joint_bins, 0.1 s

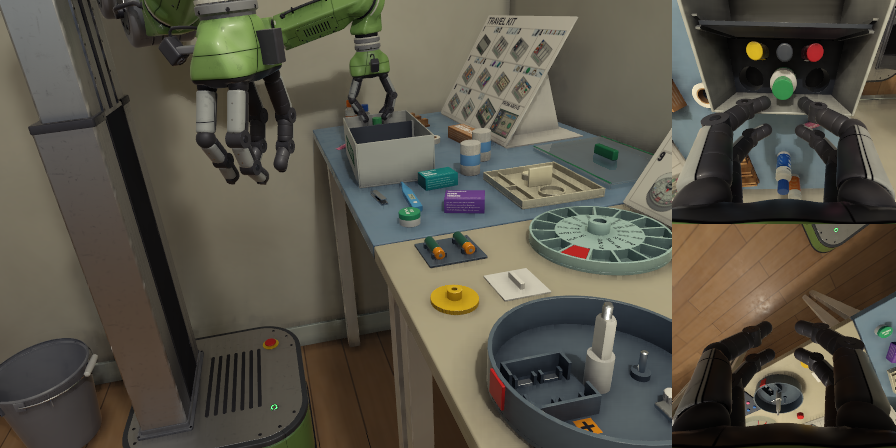R joints 68 -29 92 50 121 147 -5, 224 -551 997, 0 0 -100, 54 84 1, 24, tips 18 -20 147, 18 20 147, -18 20 147, -18 -19 146. L joints -13 -11 58 56 46 -128 55, 498 98 890, 2 0 -100, -100 8 -2, 29, tips 19 22 147, 18 -23 147, -18 -22 146, -18 22 146. Torso joints 772. Base. Camera 247 -1069 1147, 10 91 -41, 98 -16 -11

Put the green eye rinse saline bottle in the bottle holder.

128 128 128 128 128 128 128 50 128 128 128 128 128 128 128 128 128 128 128 128 130 128 128 128 128 128 126 59 128 128 128 128 128 128 128 128 128 128 128 128 128 128 128 128
